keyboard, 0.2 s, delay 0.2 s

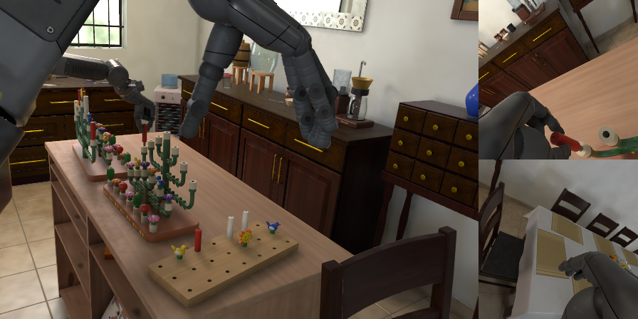R 21 102 379, 0 100 0, 98 0 17, 96, tips 15 -12 123, 21 106 124, 4 106 125, -13 107 122, -28 104 102. L -298 413 1407, 0 100 0, -64 0 -77, 3, tips 15 -34 124, 16 -61 125, 7 -45 63, -10 -43 56, -22 -42 51. Base. Camera 637, 3 34 94, 100 -8 0

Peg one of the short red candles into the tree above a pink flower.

R> s1 L> r3 s1 x3
